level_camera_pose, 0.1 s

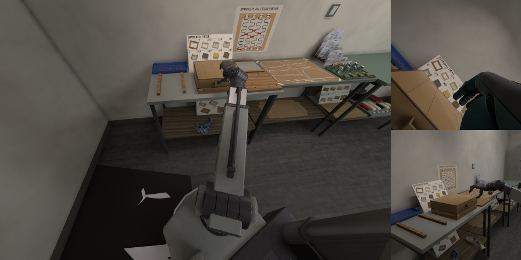R 177 402 824, 3 76 65, -22 -63 75, 58, tips 15 12 122, 21 85 123, 4 84 123, -13 85 120, -28 92 103. Base. Camera 1392, 0 76 65, 100 0 0
R544601456503576565478437575058t500500500i500500500m500500500r500500500l500500500 B500500500

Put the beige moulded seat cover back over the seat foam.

R543596453503576565478437575078t500488500i500511499m500511500r500510500l500508496
